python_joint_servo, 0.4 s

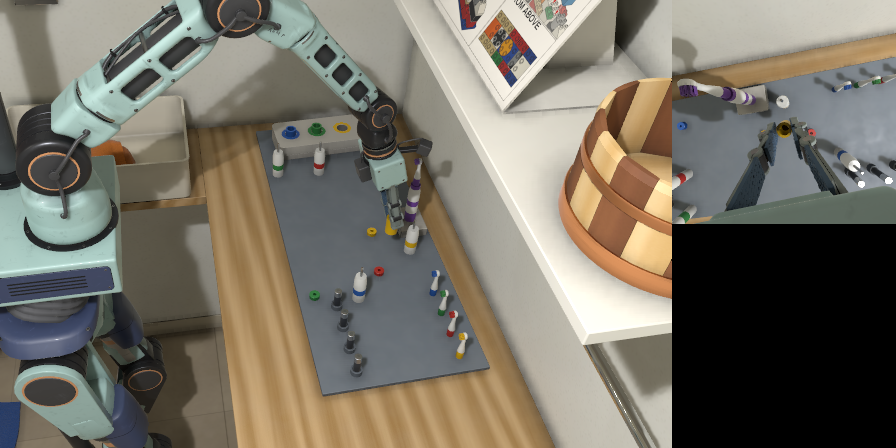R joints -2 45 7 96 -14 25 13, 624 74 121, 26 2 -97, 8 -100 0, 24. Torso joints 434. Base. Camera 204 -951 1132, 20 69 -69, 97 -22 6
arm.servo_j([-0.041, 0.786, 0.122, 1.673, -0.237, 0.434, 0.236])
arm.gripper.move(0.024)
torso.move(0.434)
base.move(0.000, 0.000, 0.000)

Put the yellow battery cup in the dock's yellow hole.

arm.servo_j([-0.250, 0.801, 0.090, 1.596, -0.237, 0.494, 0.362])
arm.gripper.move(0.018)
